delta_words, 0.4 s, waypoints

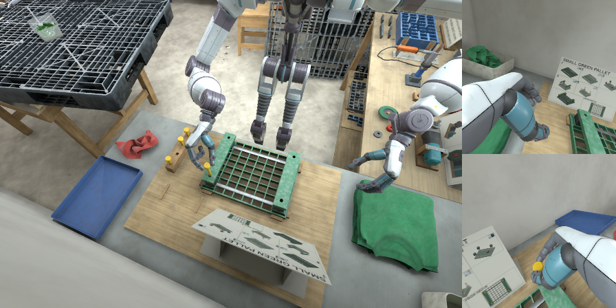R -134 748 420, 31 68 -66, -92 4 -39, 11, tips 23 36 153, 24 79 155, 9 56 79. L 436 734 348, -70 71 -7, -10 -1 99, 60, tips 21 -18 153, 30 -98 155, 6 -99 155. Base. Camera 1726, -4 85 53, 100 5 0

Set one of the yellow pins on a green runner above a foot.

R down 29 tipaway 0 close 11t502512497i502489497m500500500 L right 0 open 1t500500500i500501500m500500500 B500500500
